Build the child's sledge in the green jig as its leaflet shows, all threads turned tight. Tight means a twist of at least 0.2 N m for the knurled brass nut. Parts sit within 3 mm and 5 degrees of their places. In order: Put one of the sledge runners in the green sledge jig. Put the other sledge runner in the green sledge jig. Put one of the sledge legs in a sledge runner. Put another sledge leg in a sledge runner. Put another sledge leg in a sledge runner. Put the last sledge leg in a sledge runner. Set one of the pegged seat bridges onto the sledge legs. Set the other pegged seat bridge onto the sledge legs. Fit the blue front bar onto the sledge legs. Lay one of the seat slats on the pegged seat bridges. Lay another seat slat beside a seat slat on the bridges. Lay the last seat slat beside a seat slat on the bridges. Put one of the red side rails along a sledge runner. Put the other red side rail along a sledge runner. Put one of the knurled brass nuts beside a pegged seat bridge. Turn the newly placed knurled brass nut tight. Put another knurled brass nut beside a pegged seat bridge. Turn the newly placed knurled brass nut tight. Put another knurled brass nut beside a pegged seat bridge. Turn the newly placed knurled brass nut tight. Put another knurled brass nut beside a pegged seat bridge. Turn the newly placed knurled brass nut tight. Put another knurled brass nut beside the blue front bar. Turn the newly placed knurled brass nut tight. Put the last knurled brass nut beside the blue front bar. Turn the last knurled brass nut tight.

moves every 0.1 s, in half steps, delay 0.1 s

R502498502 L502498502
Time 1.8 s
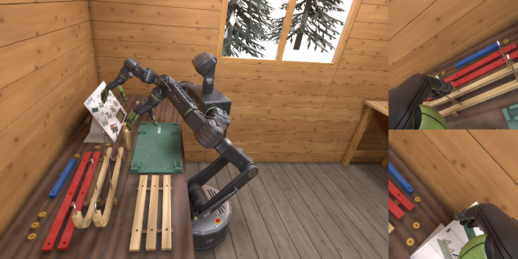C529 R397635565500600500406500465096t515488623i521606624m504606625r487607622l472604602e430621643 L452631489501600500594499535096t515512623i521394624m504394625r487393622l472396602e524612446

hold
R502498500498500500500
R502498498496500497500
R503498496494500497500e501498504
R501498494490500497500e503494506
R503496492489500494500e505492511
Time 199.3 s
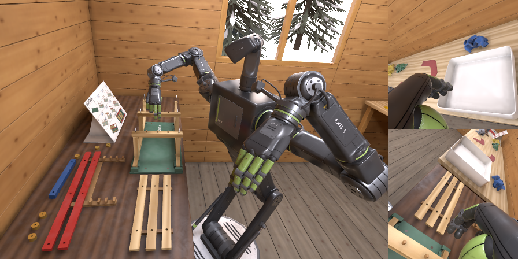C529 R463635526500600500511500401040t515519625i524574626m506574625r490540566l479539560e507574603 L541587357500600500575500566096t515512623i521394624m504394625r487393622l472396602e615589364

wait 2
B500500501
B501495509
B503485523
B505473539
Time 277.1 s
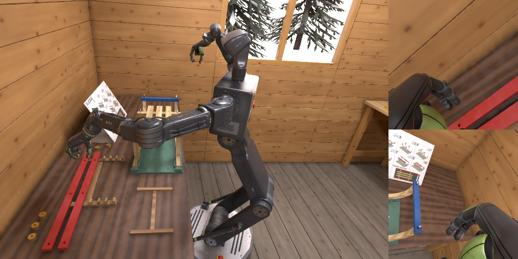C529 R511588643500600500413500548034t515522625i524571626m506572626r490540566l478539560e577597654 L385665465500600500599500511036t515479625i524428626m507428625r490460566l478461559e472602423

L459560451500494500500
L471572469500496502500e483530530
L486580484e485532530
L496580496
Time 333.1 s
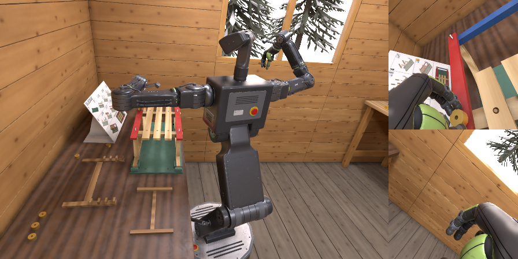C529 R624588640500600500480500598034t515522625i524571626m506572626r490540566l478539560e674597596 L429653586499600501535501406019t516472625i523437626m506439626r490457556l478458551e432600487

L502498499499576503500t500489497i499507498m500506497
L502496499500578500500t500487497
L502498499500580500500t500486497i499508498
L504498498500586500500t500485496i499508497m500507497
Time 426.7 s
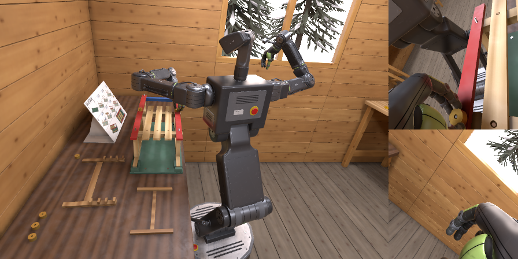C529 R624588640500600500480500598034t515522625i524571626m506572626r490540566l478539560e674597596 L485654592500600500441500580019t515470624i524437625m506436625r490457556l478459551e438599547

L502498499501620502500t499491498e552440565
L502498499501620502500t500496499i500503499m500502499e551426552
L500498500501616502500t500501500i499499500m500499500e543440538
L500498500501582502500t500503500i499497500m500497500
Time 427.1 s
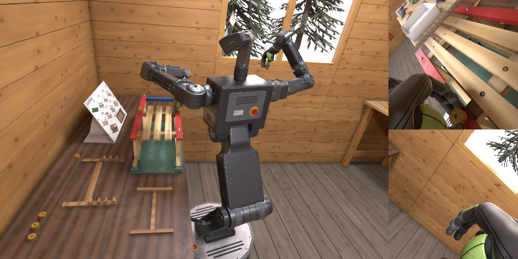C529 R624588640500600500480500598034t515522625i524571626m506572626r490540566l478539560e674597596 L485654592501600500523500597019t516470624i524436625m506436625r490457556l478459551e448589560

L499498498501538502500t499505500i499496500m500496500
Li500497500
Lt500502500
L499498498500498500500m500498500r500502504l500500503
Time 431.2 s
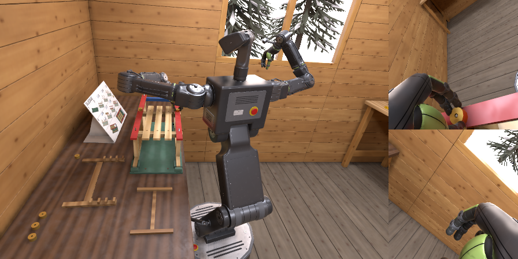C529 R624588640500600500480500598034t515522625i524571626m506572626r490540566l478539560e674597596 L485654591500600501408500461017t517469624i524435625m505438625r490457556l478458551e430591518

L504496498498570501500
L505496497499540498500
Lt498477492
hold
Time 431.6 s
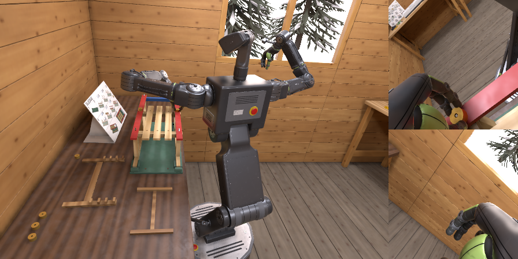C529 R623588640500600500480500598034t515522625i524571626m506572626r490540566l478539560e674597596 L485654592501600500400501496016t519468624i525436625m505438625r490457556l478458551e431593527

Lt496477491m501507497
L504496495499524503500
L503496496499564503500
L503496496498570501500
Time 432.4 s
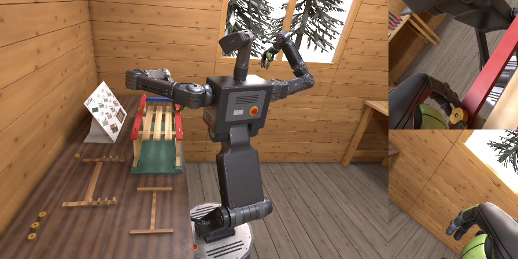C529 R624588640500600500480500598034t515522625i524571626m506572626r490540566l478539560e674597596 L485654592501600501406500534016t518469624i525436625m505439625r490457556l478458551e434594536

Lt494477491
hold
L502496495498524501500e510488522
L502496495499564503500t493477491
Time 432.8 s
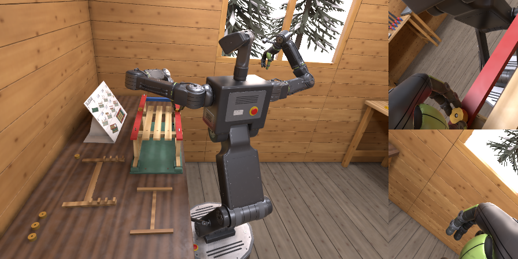C529 R624588640500600500480500598034t515522625i524571626m506572626r490540566l478539560e674597596 L485654592501600501406500535016t518468624i525436625m505438625r490457556l478458551e434594536

L502496495499572503500
L502496495498542501500
Lt492477491m501506497
L501496493
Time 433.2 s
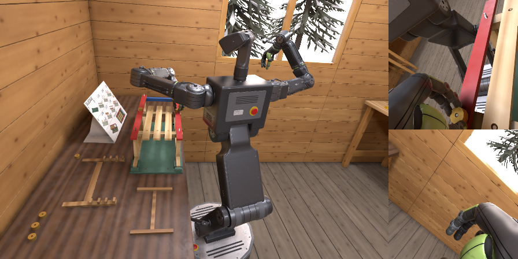C529 R624588640500600500480500598034t515522625i524571626m506572626r490540566l478539560e674597596 L485654592501600500425500567016t518468624i525435625m505439625r490457556l478458551e438593545

hold
L501496493499524503500t491477490
L501496493499564503500e528490546
L502496495499572503500
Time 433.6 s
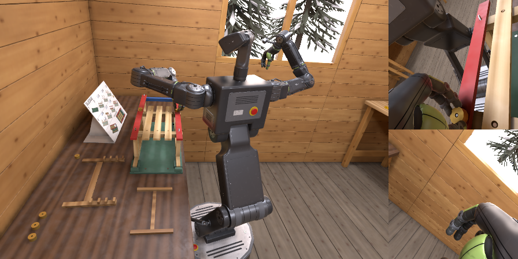C529 R624588640500600500480500598034t515522625i524571626m506572626r490540566l478539560e674597596 L486654592501600501434500575016t518468624i524435625m505439625r490457556l478458551e438593547

L499496494498542501500
L498496492498514501500t489478491i498513496
L498496492
hold
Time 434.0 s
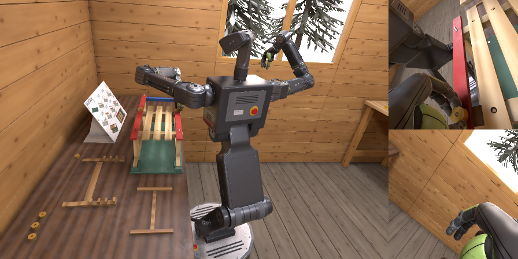C529 R624588640500600500480500598034t515522625i524571626m506572626r490540566l478539560e674597596 L486654592501600500455500589016t518468624i525434625m505439625r490457556l478458551e442592553

L498496492499524503500
L498496492499560503500
L498496492499566503500e524492532
L496496493499540503500
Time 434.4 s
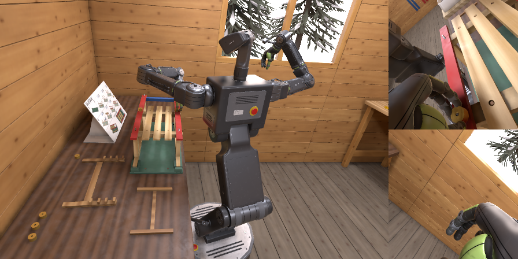C529 R624588640500600500480500598034t515522625i524571626m506572626r490540566l478539560e674597596 L486654592501600500480500598014t510466623i525435625m505441624r490457556l478458551e444593556

Lt511482494i497513496m500506497
hold
Lt511493499i498510497m500507498
Lt511496500i499508498m500505499r500500501l500501501
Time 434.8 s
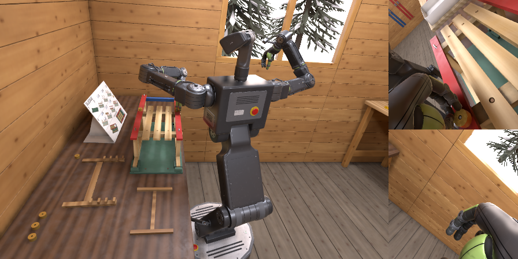C529 R624588639500600500480499598034t515522625i524571626m506572626r490540566l478539560e674597596 L487654591501600500491500600000t506452618i523439624m506442623r490457556l478458551e446592558

Lt509508503i500501499m500498500r500501502l501502502
Lt506521505i500494500m500490501r500501505l501501504
Lt505525506i500491501m500488502r500502505l500502505
Lt507528506i500491501m500490501r500501504l500501504
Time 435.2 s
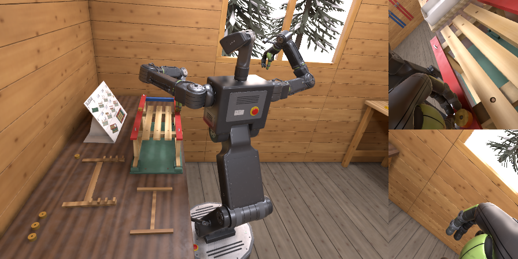C529 R624588640500600500480500598034t515522625i524571626m506572626r490540566l478539560e674597596 L487653591501600499491501600005t507456618i523436624m506436624r490458559l479459554e446592558

Lt510527506
Lt511518502i500499500m500499500r500500502l501500502
Lt503502500r500500502
Lt499495499r500500502l500500502
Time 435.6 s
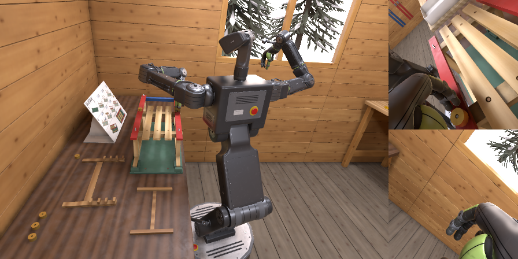C529 R623588640500600500480500598034t515522625i524571626m506572626r490540566l478539560e674597596 L485654592500600500490500600041t518485625i523429625m506429625r490459563l479461557e446592558

Lt497492500r500500502l500500502
Lt498495500
hold
Lr500501501
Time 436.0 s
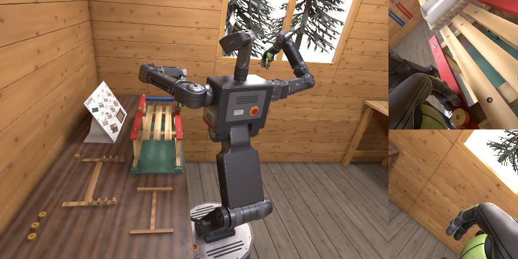C529 R624588640500600500480500598034t515522625i524571626m506572626r490540566l478539560e674597596 L486654591500600500490500600034t515478624i523429625m506429625r490459565l478461560e446591558

hold
hold
L498500496
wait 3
L496498497t500496500i500502500m500502500
L493498499t501491498i500504499m500504498r500500498l501500498
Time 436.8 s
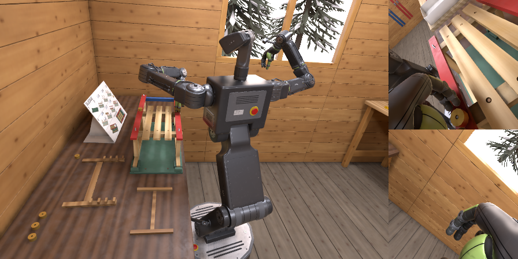C529 R624588640500600500480500598034t515522625i524571626m506572626r490540566l478539560e674597596 L485654591500600500490500600033t515477624i523429625m506429625r490460566l478461560e446591558

Lt500495500i500505500m500505500r500499500l501500500
Lt500497500i500505500m500504500r500500501
Lt500503501m500503501r500500501l500500501
Li500505500m500505500
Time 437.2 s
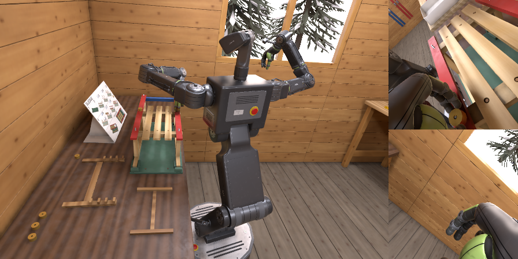C529 R624588640500600500480500598034t515522625i524571626m506572626r490540566l478539560e674597596 L485654592500600500490500600023t515473624i523435625m506434625r490460566l479461560e446592558

Lt500497499i500501499m500501499
Lt501487497i499505499m500504498r500500498l500500498
Lt502480494i499507497m500507496r500500497
Li499508498r500500497l501500497
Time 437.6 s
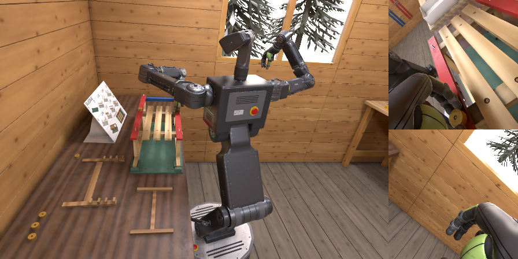C529 R624588640500600500480500598034t515522625i524571626m506572626r490540566l478539560e674597596 L485654592500600500490500600020t515472624i523436625m506436625r490460565l479461559e446592558

Li499509497m499509497r500500497
Li499510497r500500497l501499497
Lt502483495r500500497
Lt502482495r500500497l500500498
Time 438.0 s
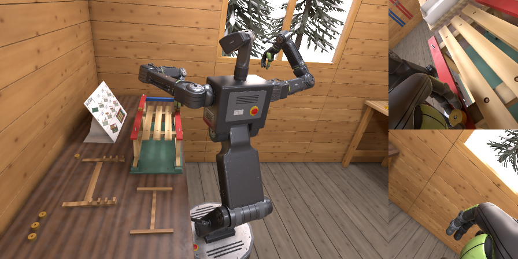C529 R624588640500600500480500598034t515522625i524571626m506572626r490540566l478539560e674597596 L485654592500600500490500600019t515471624i524437625m506437625r490460561l479460555e446592558

L501498497500506500500t502481494r500500497l500500498
L501498497500542500500t502480494m500509497l500500498e519476519
L501498497502574499500i498510497r500499498l500499498e527462524
L501498497501558502500t501479493i498510497m500509496l500499498
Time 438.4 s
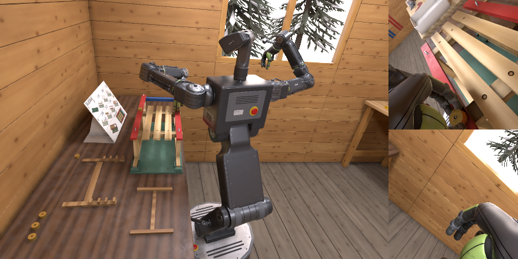C529 R624588640500600500480500598034t515522625i524571626m506572626r490540566l478539560e674597596 L485654592500600500510500599017t517470624i524438625m505437625r491460558l479460553e447590559

Lt497479493i498511496
L496498497500504500500t494480493i498512496r499499499l500499499
hold
hold
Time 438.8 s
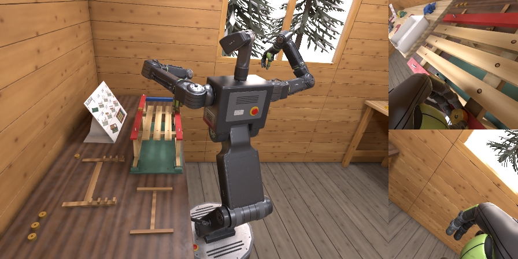C529 R624588640500600500480500598034t515522625i524571626m506572626r490540566l478539560e674597596 L485654592500600500528500596016t521469624i524437625m505438624r490459557l478459551e450587561

Lt495485495i498509497m501506497r500499499
Lt498495499i499503499m500502499r501500500
Lt500501500i500499500m500499500
Lt500503500i500497500m500497500r500501501
Lt500505500i500495500m500495500
Lm500496500
Lt500502500
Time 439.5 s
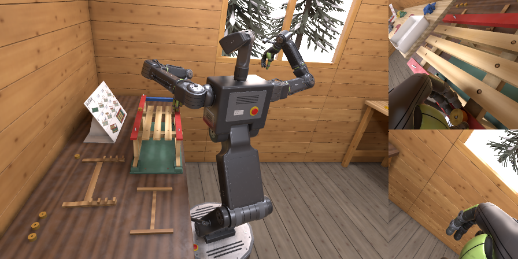C529 R624588640500600500480500598034t515522625i524571626m506572626r490540566l478539560e674597596 L485654592500600500528500596023t521473624i524434625m504435625r490459557l478458551e450587561

Lt497501500m501497500r500500503l500500502
Lt496501500i500499500l501502505
Lt495501500r500501503l500501503
Lt497501500r500501506l501503504
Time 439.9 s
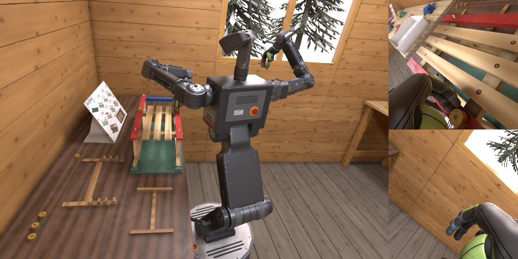C529 R624588640500600500480500598034t515522625i524571626m506572626r490540566l478539560e674597596 L485654592500600500528500596029t519475624i524431625m505431625r490459559l478459553e450587561

Lt498501500m501499500l500502503
Lr500499503
L499498498500492500500r500500502l500500502e503492501
L498500496500454500500r500500501e492498490
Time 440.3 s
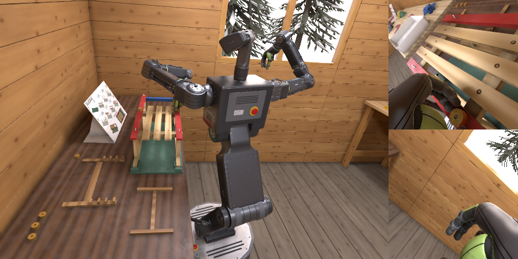C529 R624588640500600500480500598034t515522625i524571626m506572626r490540566l478539560e674597596 L485654592500600500528500596030t516476624i524431625m506430625r490460565l479462558e450587561

L496500497502410499500
L495500496501388497500l500499501e464512458
L495498496501386497500
L498498496500386500500
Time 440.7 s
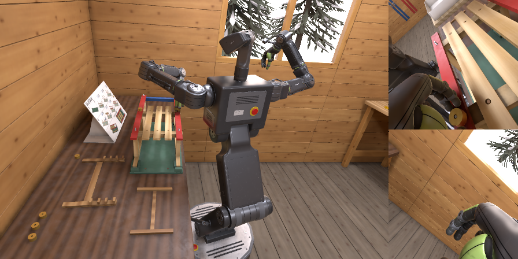C529 R624588640500600500480500598034t515522625i524571626m506572626r490540566l478539560e674597596 L485654592500600500474500597031t515476624i524430625m506430625r490460566l479461559e445587556

L500498496500386500500t500496500i500504500m500505500e454504420
L500498496501386497500m500509500
L498496496503392496500t500496500i500504500m500504500e462500409
L498496496501430497500t499496500i500504500m500499500
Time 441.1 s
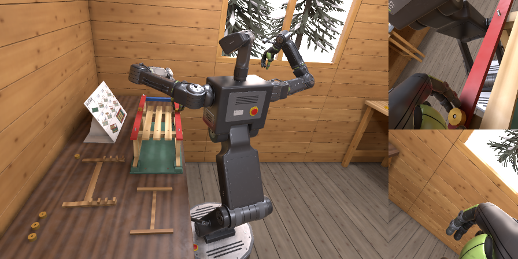C529 R624588640500600500480500598034t515522625i524571626m506572626r490540566l478539560e674597596 L485654591499600500411499545025t516473624i524433625m506434625r490460566l478461559e436589540

Li500504500m500499500
Lt500496500i500504500
Lt500498499i499501499m500502499
L499500498503508501500t501490497i498505498m500507497r500499498l501500498
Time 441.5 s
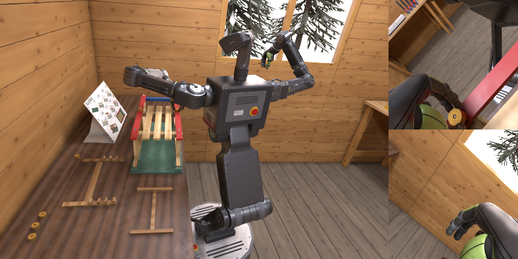C529 R624588640500600500480500598034t515522625i524571626m506572626r490540566l478539560e674597596 L485654591500600499401500516021t515470624i524436626m507432626r490460566l478461559e433589533

L499500498503542501500t501483494i498509497m499510496r500500497
L500498500501574502500t502479492i498512496m499512495l501500497
L503498501498558501500t501483494i499510497m499509497r500500497e523496554
L502498499t497486496m500507498r500500497l500500498
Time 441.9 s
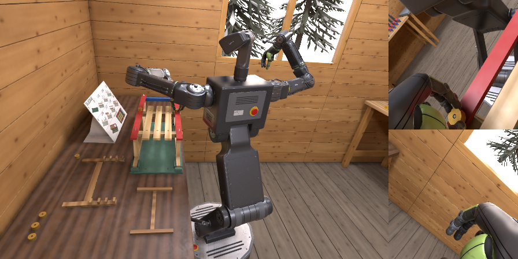C529 R624588640500600500480500598034t515522625i524571626m506572626r490540566l478539560e674597596 L485654591500600500410500543017t518468623i524437625m506435624r491460563l479461557e435589539

L501498497500504500500t495484495l500500498
Lt494481493i498512496m501507497r500500497l500500498
Lt494480492l500499498
Lr499499497l500499498
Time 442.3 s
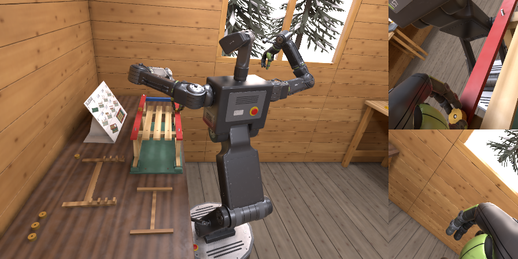C529 R624588640500600500480500598034t515522625i524571626m506572626r490540566l478539560e674597596 L485654592500600500414500551016t520468624i524437625m506436624r491460560l479460555e437589542

Lt493480492l500499498
hold
hold
L502498499t492481492r500499499l500499499
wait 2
L502498499502538499500t491480493r500498499
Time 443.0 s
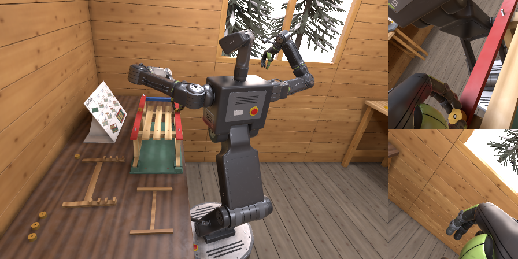C529 R624588640500600500480500598034t515522625i524571626m506572626r490540566l478539560e674597596 L485654591500600499414500551016t519468623i524437625m506436624r490459557l478458552e437589542

L502498499500570500500
L503498501500554500500e524498544
L505498502500522500500t489481492i499509497m500509497
hold
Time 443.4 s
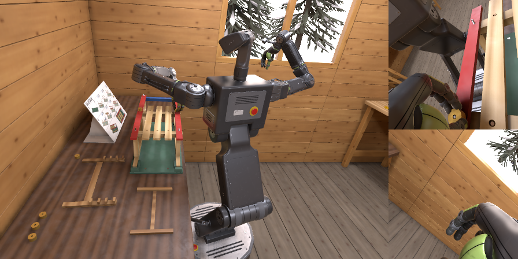C529 R624588640500600500480500598034t515522625i524571626m506572626r490540566l478539560e674597596 L484654591500600500435501576014t522466623i524438625m506435624r490457556l478458551e440589549

hold
Lt493491497i499505499m501504499
Lt501500500i499500500m501500500
Lt500502500i500497500m500498500
Lt499504500i500496500m500495500
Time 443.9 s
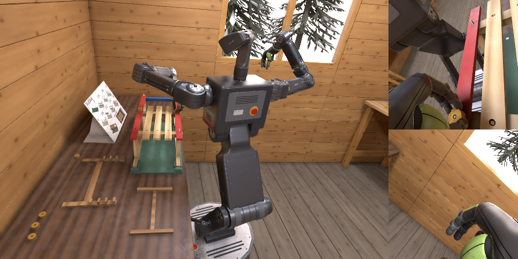C529 R624588640500600500480500598034t515522625i524571626m506572626r490540566l478539560e674597596 L485654592500600500435500576015t523467623i524438625m505435625r490457556l478458551e440589549

Lt496508500i500494500m500493500r500501502l500501501
Lt492509500i499493500r500503503l500500503
Lt491508501m501499501r500501505l500501504
L498498496t495504501i500498501r500501503
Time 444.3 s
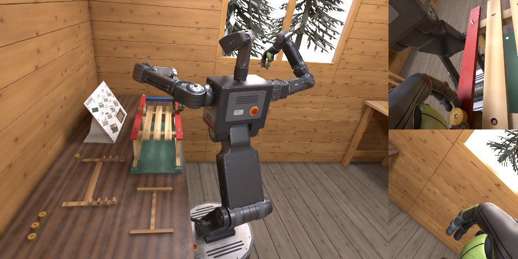C529 R624588640500600500480500598034t515522625i524571626m506572626r490540566l478539560e674597596 L485654592500600500436500577029t520474623i524431625m505429625r490458558l478459552e441589549

Lt498500501r500500502l501502504
Lr500499504
Lr500500504l501501503
Lm500499500
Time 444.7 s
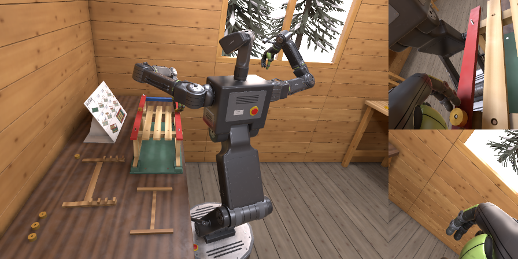C529 R624588640500600500480500598034t515522625i524571626m506572626r490540566l478539560e674597596 L485654592500600500436500577033t515478625i524429626m506430626r490459562l478461557e441589549

Ll500500502
Lr500501501
Lr500501501
L498498496
Lr500500501
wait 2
L498484496
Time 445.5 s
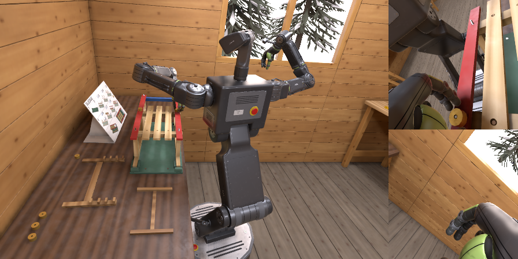C529 R624588640500600500480500598034t515522625i524571626m506572626r490540566l478539560e674597596 L485654592500600500436500577033t515477625i524429626m506429626r490460566l478461560e440589549

L498468496
L499456498
L499452498
L499446498e504470495
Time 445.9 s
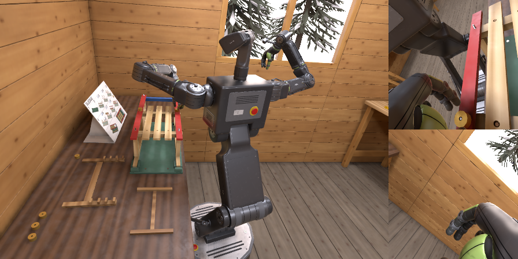C529 R624588640500600500480500598034t515522625i524571626m506572626r490540566l478539560e674597596 L485649592500600500436500577033t515477625i524429626m506429626r490460566l478461560e440587548

L498444496
L501452497
L501466497
L499482498
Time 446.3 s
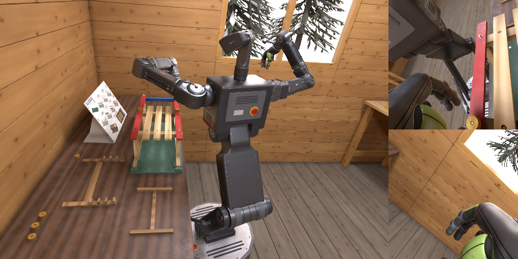C529 R624588640500600500480500598034t515522625i524571626m506572626r490540566l478539560e674597596 L485638592500600500436500577033t515477625i524429626m506429626r490460566l478461560e441581547

L498494496
hold
hold
hold
B497504508
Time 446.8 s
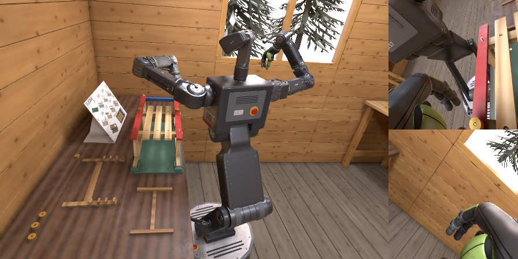C529 R624588640500600500480500598034t515522625i524571626m506572626r490540566l478539560e674597596 L485636592500600500436500577033t515477625i524429626m506429626r490460566l478461560e441581547

B492510522
B487517539
B482524552
B478529563
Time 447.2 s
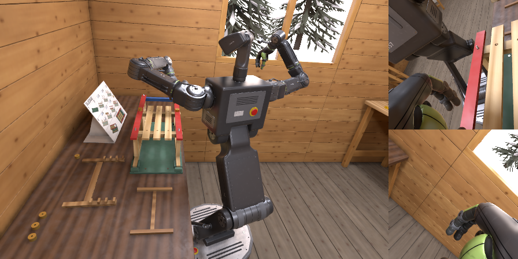C529 R611589640499600500473500596034t515522625i524571626m506572626r490540566l478539560e667597598 L477636580500600499430500571033t515477625i524429626m506429626r490460566l478461560e437581535

B475531569
B474531571
B475530568
L506496501500502502500 B478527562
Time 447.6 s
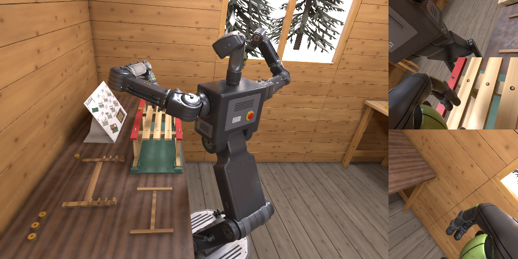C529 R577588631500600500454500589034t515522625i524571626m506572626r490540566l478539560e642597603 L457636545501600500417501556033t515477625i524429626m506429626r490460566l478461560e429581495

L503498504 B482522552
B487516538
B493510523
hold
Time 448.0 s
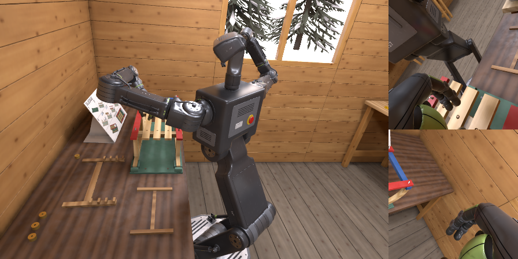C529 R556588621500600501442500581034t515522625i524571626m506572626r490540566l478539560e622597603 L449636520500600500410500544033t515477625i524429626m506429626r490460566l478461560e428581464

hold
hold
hold
hold
